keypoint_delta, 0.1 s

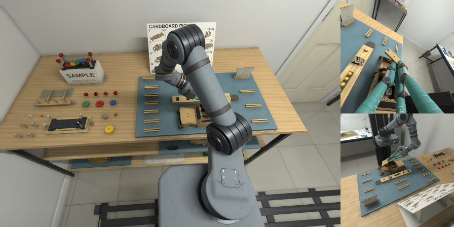R 229 619 474, 86 48 -13, 43 -85 -29, 9. Base. Camera 775, 0 84 54, 100 0 0

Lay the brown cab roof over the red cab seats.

R452518479519468516511472527
